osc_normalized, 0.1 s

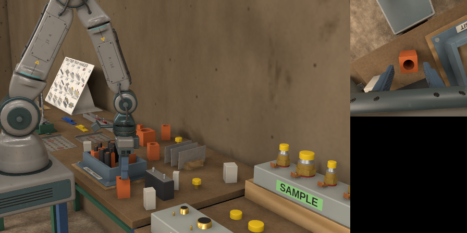R 336 -103 84, -4 2 -100, 36 93 0, 59. Base. Camera -293 -1347 629, 53 81 -26, 84 -55 1

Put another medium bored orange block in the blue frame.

[-0.005, 0.004, -0.046, -0.012, 0.008, 0.000, -0.07, 0.000, 0.000, 0.000]
